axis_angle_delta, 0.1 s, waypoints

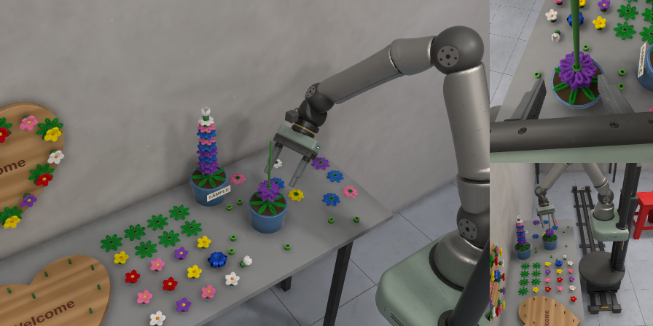R 447 259 148, -22 67 -71, 95 31 0, 67. Camera -311 879 1050, 62 -42 -66, -55 -83 1

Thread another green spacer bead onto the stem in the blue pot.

position: -2.1 -3.9 -0.9; rotation: -0.11 -0.13 0.99 0.9
